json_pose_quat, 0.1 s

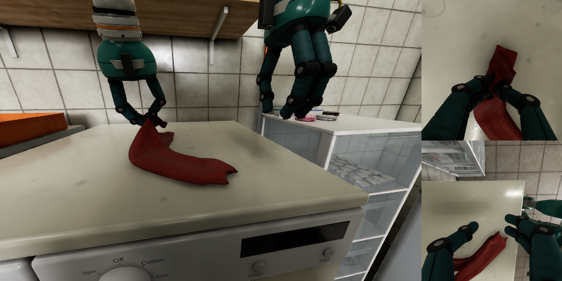R 397 -164 104, 0 -1 -100, -100 -3 0, 45, tips 0 -32 146, 12 31 147, -12 30 146. L 529 77 70, 38 0 -92, 22 -97 10, 0, tips 0 9 145, 12 -3 147, -12 -3 146. Base. Head -10 18. Camera 190 -16 120, 94 -16 -31, -17 -99 0
{"right": {"position": [0.397, -0.164, 0.104], "rotation": [0.004, 0.718, -0.696, 0.002], "gripper": 0.045, "thumb": [0.000, -0.032, 0.146], "index": [0.012, 0.031, 0.147], "middle": [-0.012, 0.030, 0.146]}, "left": {"position": [0.529, 0.077, 0.070], "rotation": [0.026, 0.974, 0.118, 0.192], "gripper": 0.000, "thumb": [0.000, 0.009, 0.145], "index": [0.012, -0.003, 0.147], "middle": [-0.012, -0.003, 0.146]}, "base": [0.000, 0.000, 0.000], "head": [-0.173, 0.313]}

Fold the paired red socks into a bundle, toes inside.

{"right": {"index": [0.012, 0.030, 0.147]}, "left": {"position": [0.541, 0.074, 0.057], "rotation": [0.025, 0.972, 0.104, 0.211], "thumb": [0.000, -0.017, 0.128], "index": [0.012, 0.021, 0.134], "middle": [-0.012, 0.016, 0.134]}}
